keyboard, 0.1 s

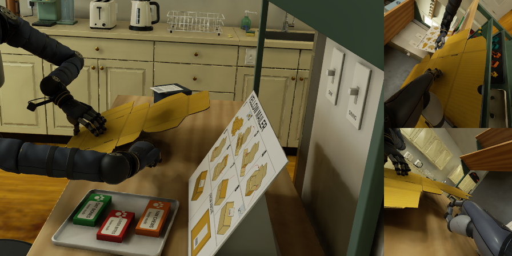R -98 548 1119, 22 79 58, 28 -62 74, 0, tips 33 78 94, 29 109 121, 6 40 64, -10 38 59, -22 37 54. L -320 580 1399, 45 89 0, -62 32 72, 96, tips 15 37 106, 21 -130 107, 4 -131 108, -13 -131 104, -31 -124 85. Base. Camera 1425, 2 35 94, 100 -5 0

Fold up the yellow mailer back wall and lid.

R> f1 w18 L> middle 0 1 1
